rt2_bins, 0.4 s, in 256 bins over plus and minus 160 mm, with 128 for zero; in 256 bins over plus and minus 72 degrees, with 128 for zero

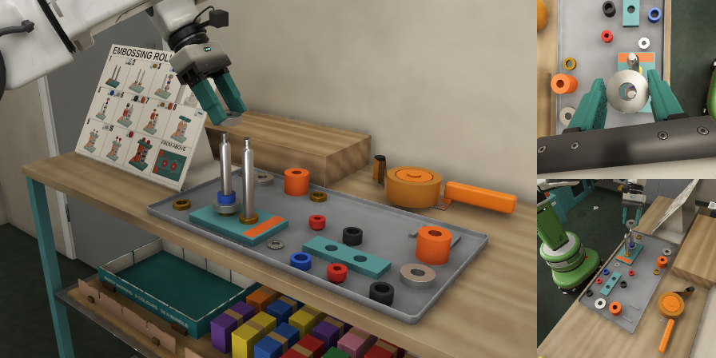R 755 128 213, 19 -51 -84, -94 -35 0, 51. Camera 248 -585 432, 60 71 -37, 76 -64 0

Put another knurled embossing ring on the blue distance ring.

0 127 130 125 128 128 128 147
